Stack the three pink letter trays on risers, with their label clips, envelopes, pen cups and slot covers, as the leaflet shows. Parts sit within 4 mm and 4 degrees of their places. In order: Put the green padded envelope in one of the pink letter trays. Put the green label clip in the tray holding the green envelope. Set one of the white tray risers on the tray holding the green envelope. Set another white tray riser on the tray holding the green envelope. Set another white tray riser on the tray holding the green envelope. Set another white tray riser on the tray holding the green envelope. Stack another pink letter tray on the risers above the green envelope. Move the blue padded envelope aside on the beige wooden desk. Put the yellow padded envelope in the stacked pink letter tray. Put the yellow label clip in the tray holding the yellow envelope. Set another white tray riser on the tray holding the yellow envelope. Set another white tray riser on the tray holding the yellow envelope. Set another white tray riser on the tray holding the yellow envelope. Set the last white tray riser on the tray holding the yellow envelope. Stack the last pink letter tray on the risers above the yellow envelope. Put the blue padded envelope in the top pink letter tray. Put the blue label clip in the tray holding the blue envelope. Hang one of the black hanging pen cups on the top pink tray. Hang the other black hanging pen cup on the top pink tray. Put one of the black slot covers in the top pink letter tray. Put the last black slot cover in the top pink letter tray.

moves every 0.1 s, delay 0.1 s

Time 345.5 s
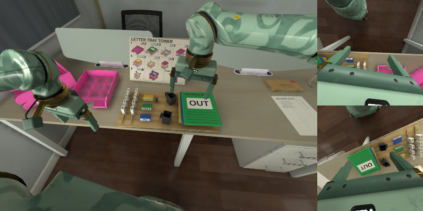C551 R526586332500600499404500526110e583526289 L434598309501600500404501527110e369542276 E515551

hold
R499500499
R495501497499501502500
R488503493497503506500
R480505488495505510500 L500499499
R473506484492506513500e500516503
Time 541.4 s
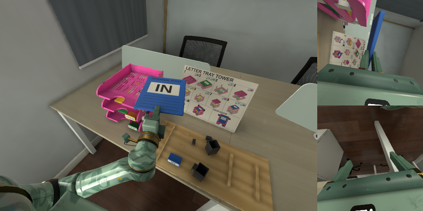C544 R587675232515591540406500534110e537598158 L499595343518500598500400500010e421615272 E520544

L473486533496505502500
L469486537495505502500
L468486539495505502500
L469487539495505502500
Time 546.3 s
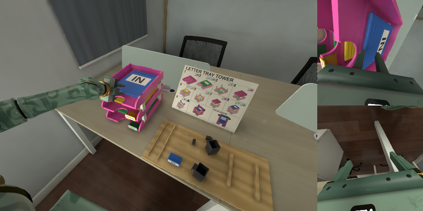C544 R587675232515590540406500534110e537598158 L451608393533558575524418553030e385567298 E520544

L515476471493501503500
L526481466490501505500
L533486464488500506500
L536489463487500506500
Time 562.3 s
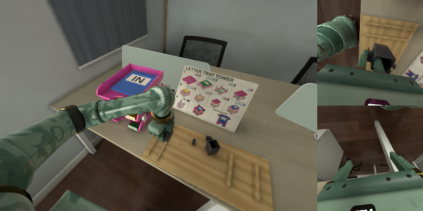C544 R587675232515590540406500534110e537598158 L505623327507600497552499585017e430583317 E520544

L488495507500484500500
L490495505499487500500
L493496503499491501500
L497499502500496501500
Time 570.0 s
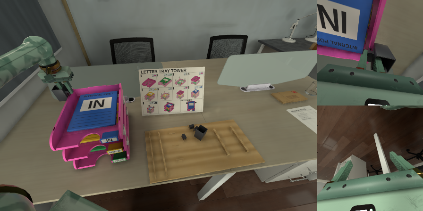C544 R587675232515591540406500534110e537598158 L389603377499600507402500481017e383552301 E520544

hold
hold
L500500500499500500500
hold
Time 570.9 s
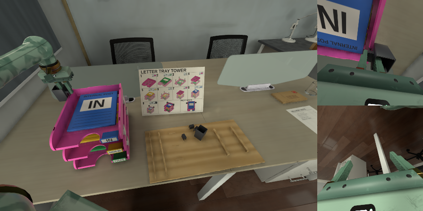C544 R587675232515590540406500534110e537598158 L389603377499600506402500481017e383552301 E520544

L499511499
L500511499
L500506500
L500502500
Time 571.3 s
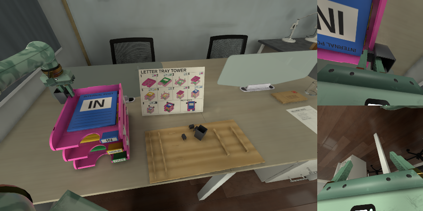C544 R587675232515591540406500534110e537598158 L389608377500600506402501481017e383553301 E520544

hold
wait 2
L500501500500500500519
hold
hold
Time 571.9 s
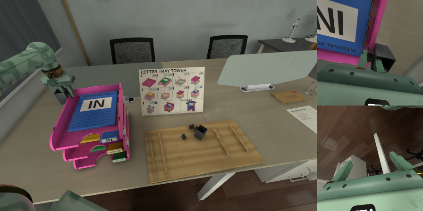C544 R587675232515590540406500534110e537598158 L389608378500600506402501481017e383553301 E520544

hold
L500491499
L500475499
L502463499
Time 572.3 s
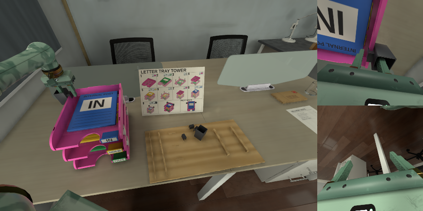C544 R587675232515591540406500534110e537598158 L389607377500600506402501481036e383553301 E520544

L505459499501501500500
L518467497502505499500
L537484493504512498500
L549497491505516498500
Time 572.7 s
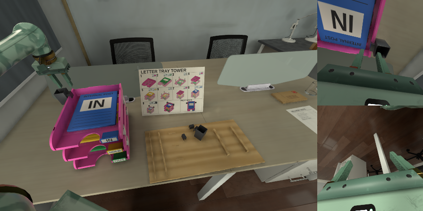C544 R587675232515590540406500534110e537598158 L391593377500600508402502482036e383549301 E520544

L553504490506517498500
L555506490506517498500
L555507490506518498500
L556507490507518497500
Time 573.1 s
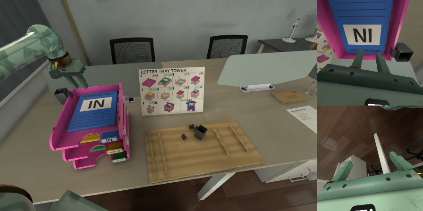C544 R587675232515591540406500534110e537598158 L415592373506598517400504509036e381549298 E520544

L554506490507517497500
L555507490506518498500
L554507491506518498500
L555507490506518498500
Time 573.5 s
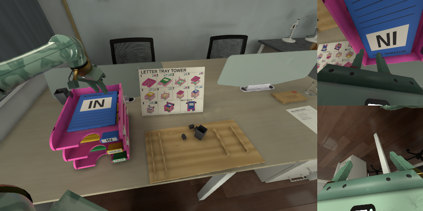C544 R587675232515590540406500534110e537598158 L439595369514596524407505535036e383553301 E520544

L555507489506517498500
L552512490506516498500
L548521491506515498500
L542525492505514498500
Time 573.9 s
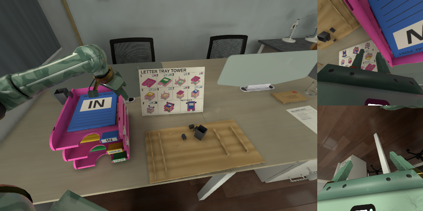C544 R587675232515591540406500534110e537598158 L460598365522594528417503556036e390559307 E520544

L533523493504511498500
L521516495503507498500
L509507497502503499500
hold
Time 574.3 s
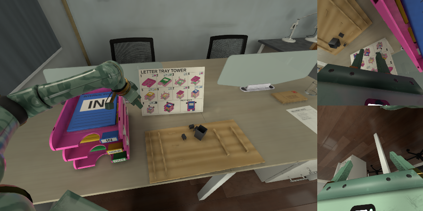C544 R587675232515591540406500534110e537598158 L477608361530591529430500571036e397567310 E520544

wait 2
L500500500
hold
B501497500
B504490500
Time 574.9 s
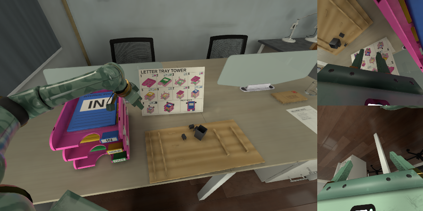C544 R587675232515591540406500534110e537598158 L478609361530590530430500571036e397567310 E520544

B507480500
B511469501
B514460501
B517452501
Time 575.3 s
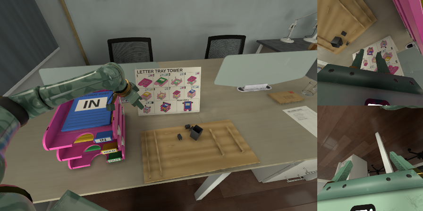C544 R588675232515590540406501534110e537598158 L478609361531590530430500571036e398567310 E520544

B519446501
B521442501
B522439501
B522439501
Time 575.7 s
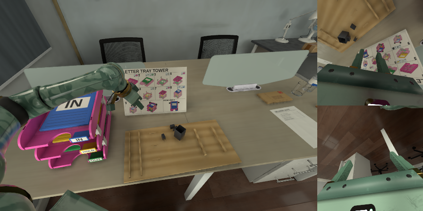C544 R587675232515590540406500534110e537598158 L478609361530590530430500571036e397567310 E520544

B521440501
B520444501
B518450501
B516457500
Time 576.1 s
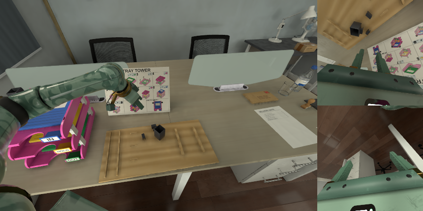C544 R587675232514591540406500534110e536598158 L477609361530590530430500571036e396567310 E520544

B512466500
B509475501
B505485501
hold
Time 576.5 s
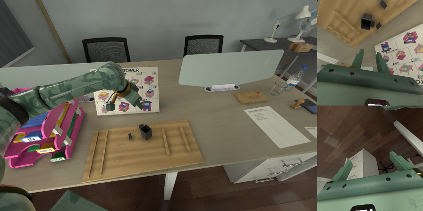C544 R587675232514591540406500534110e536598158 L477609361530591530430500571036e396567310 E520544

hold
hold
hold
hold
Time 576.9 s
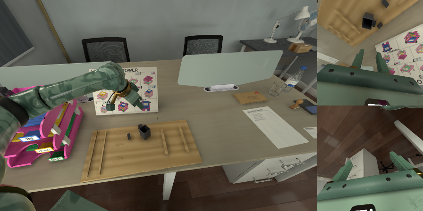C544 R587675232515590540406500534110e537598158 L478609361530590530430500571036e397567310 E520544

L500512500
L500526500
L500537500
L501542500
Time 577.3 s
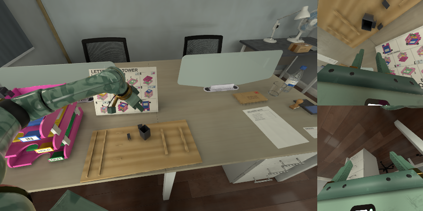C544 R587675232515590540406500534110e537598158 L477613362530591530430500571036e397569309 E520544

L501544499
L500543500
L500537500500501500500
L500527499
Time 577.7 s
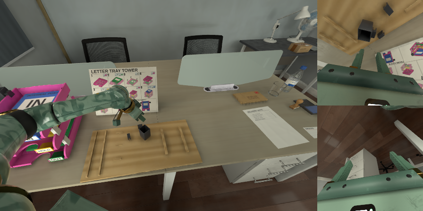C544 R587675232515591540406500534110e537598158 L478634361530591530430500571036e399577306 E520544

L500514499
L499504500
L500500500
hold
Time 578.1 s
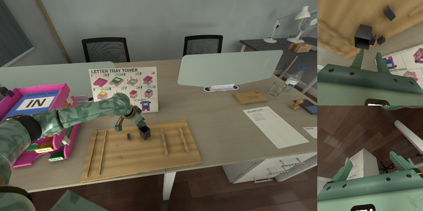C544 R587675232515590540406500534110e537598158 L478641361530591529430500572036e400581305 E520544

hold
hold
Le501505497
L501499500e504516492
L501499500e508524487
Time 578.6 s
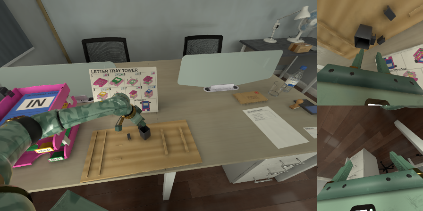C544 R587675232515591540406500534110e537598158 L478641361530591529430500572036e401582305 E520544

Le510526485
L500499501501500501500e512526485
Le515527484
L501499501e518527483
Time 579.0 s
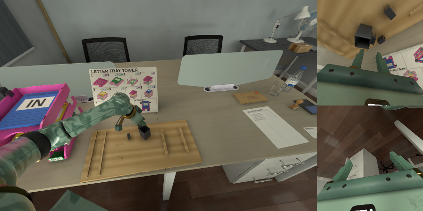C544 R587675232515590540406500534110e537598158 L478641361530591529430500572036e405592299 E520544

Le522527482
L501499500501500500500e525526482
Le522521485
L500500500
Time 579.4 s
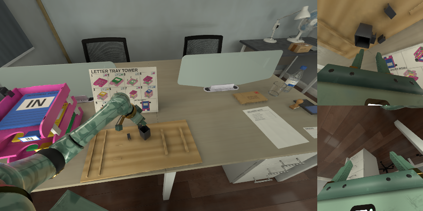C544 R587675232515591540406500534110e537598158 L478641361531591529430500572036e414604291 E520544

hold
hold
L500501500
L499510500500499500500
L498520500500498500500
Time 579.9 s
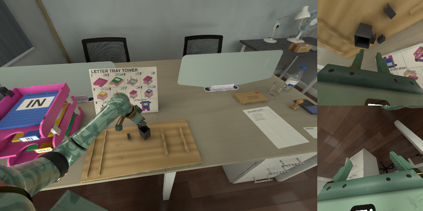C544 R587675232515591540406500534110e537598158 L478641361530591530430500572036e417606289 E520544

L498526500
L499528500
L500524500
L500518500
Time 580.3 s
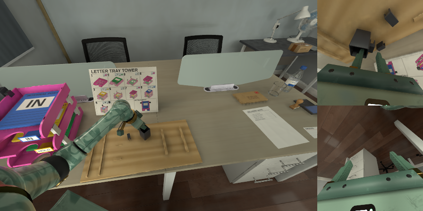C544 R587675232515591540406500534110e537598158 L477652361530591530429500571036e418608287 E520544

L499509500
hold
hold
L500500499
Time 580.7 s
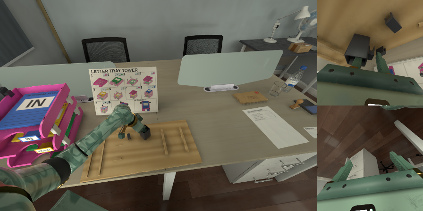C544 R587675232515591540406500534110e537598158 L477657361530591530429500571036e419609286 E520544

hold
hold
hold
L500499500500499500464
hold
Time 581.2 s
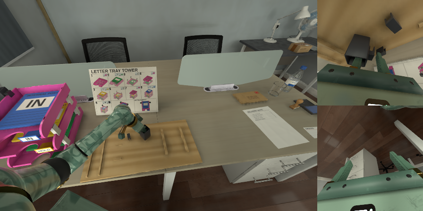C544 R587675232515591540406500534110e537598158 L477657361530591530429500570036e418609285 E520544

L500500500
hold
L499492501
L498478501e499498503
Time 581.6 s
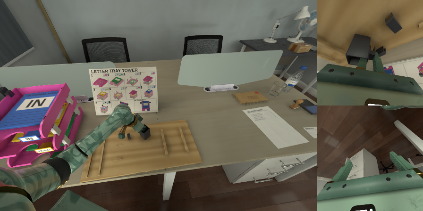C544 R587675232515590540406500534110e537598158 L477657361530591530428500570017e419609286 E520544

L491468507501498501500
L479467517501495503500
L467471527501492504500
L461476531502490504500
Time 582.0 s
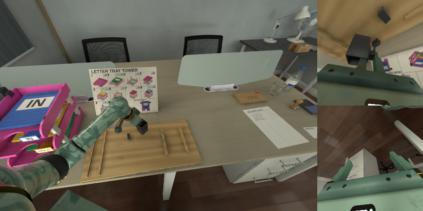C544 R587675232515590540406500534110e537598158 L472645365526591532426498567017e416607289 E520544

L458478530502489504500
L456478528502489504500
L455477527502489504500
L455475525501488503500
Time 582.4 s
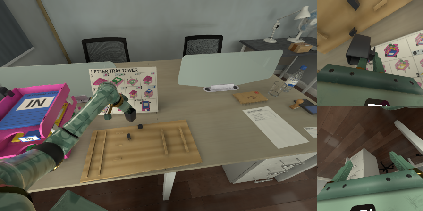C544 R587675232515590540406500534110e537598158 L454636378516591537417492555017e412600295 E520544

L455473523501488502500
L455474520502488502500e492486509
L454473518502488502500
L454472515501488501500
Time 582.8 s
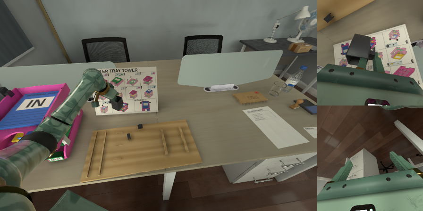C544 R587675232515590540406500534110e537598158 L434625388505591541409488539017e407593300 E520544

L453471513501488501500
L453471510501488500500
L453470508501487499500
L453470505501487499500
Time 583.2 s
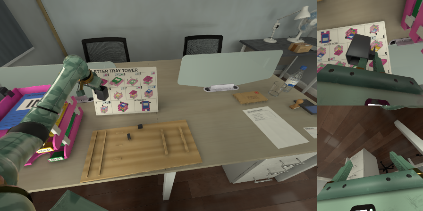C544 R587675232515590540406500534110e537598158 L414613394497591542403487522017e402585303 E520544

L454471502501487498500
L453470500501487497500
L453470497501487496500
L453471494502487495500
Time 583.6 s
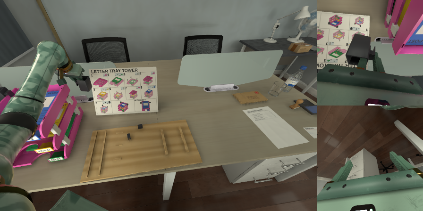C544 R587675232515590540406500534110e537598158 L393600396492591542400490502017e397576305 E520544

L457480492501488495500
L463494491501489495500
L476502494501493497500
L489502497500497499500
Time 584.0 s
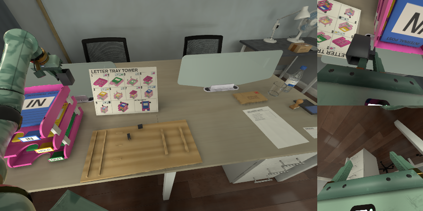C544 R587675232515590540406500534110e537598158 L375592393492591542401499484017e392570304 E520544

hold
hold
hold
hold
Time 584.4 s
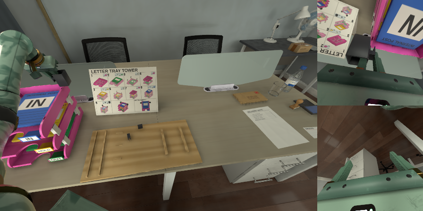C544 R587675232515591540406500534110e537598158 L372593392492591541402499481017e391569303 E520544

L497503499500501500500
L494508499500502501500
L495514499
L498517500
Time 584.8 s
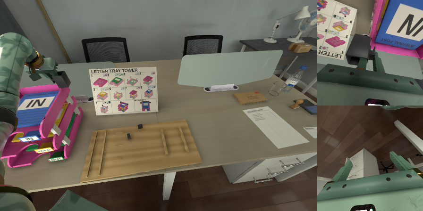C544 R587675232515590540406500534110e537598158 L370596392492591541401499483017e391570303 E520544

L500519500
L500517500
L500519500
hold
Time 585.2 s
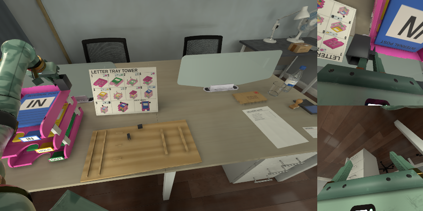C544 R587675233514590540406500534110e536598159 L369599392492590543402499482017e390572302 E520544

L500519501498501500500
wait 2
L500520501
L501521501
L501525501
